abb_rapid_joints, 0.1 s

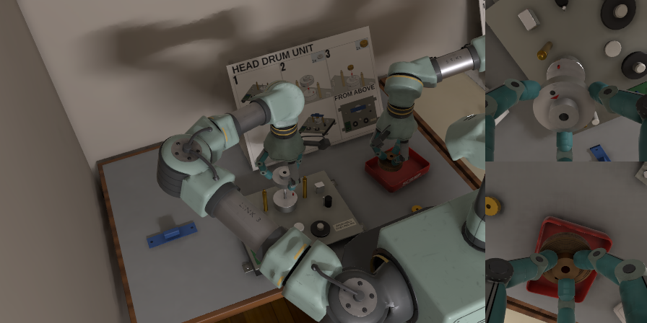R joints 111 35 -115 112 -103 86 -130, 454 -158 101, 0 1 -100, 100 -5 0, 21, tips 0 -19 146, 15 8 146, -17 10 146. L joints 108 30 -104 104 133 -98 98, 483 125 137, 0 0 -100, -100 3 0, 56, tips 0 34 146, 31 -19 147, -32 -21 146. Torso joints 269. Base. Camera -284 462 1066, 66 -20 -72, -38 -92 -9
T_ROB_R: MoveAbsJ [111.3,35.0,-114.6,112.5,-103.1,85.8,-130.1], vmax, fine, tool0;
T_ROB_R: g_MoveTo 21.0;
T_ROB_R: Set_thumb [0.0,-18.6,146.1];
T_ROB_R: Set_index [15.0,8.5,145.9];
T_ROB_R: Set_middle [-16.8,10.1,146.1];
T_ROB_L: MoveAbsJ [108.1,30.3,-104.4,103.6,133.4,-97.9,98.5], vmax, fine, tool0;
T_ROB_L: g_MoveTo 56.3;
T_ROB_L: Set_thumb [0.0,33.6,146.2];
T_ROB_L: Set_index [31.5,-18.9,146.6];
T_ROB_L: Set_middle [-32.0,-20.7,146.0];
Set_torso [269.1];
Set_base [0.0,0.0,0.0];

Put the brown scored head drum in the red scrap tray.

T_ROB_R: MoveAbsJ [111.4,35.7,-115.0,112.8,-103.4,85.9,-130.5], vmax, fine, tool0;
T_ROB_R: g_MoveTo 6.1;
T_ROB_R: Set_thumb [0.0,-6.1,140.3];
T_ROB_R: Set_index [0.3,1.3,138.0];
T_ROB_R: Set_middle [-0.9,0.1,137.1];
T_ROB_L: MoveAbsJ [108.0,30.1,-104.4,103.1,134.1,-98.2,98.2], vmax, fine, tool0;
T_ROB_L: g_MoveTo 41.5;
T_ROB_L: Set_thumb [0.0,23.6,143.2];
T_ROB_L: Set_index [12.5,-11.7,140.6];
T_ROB_L: Set_middle [-12.4,-12.4,140.0];
Set_base [0.1,0.1,0.0];
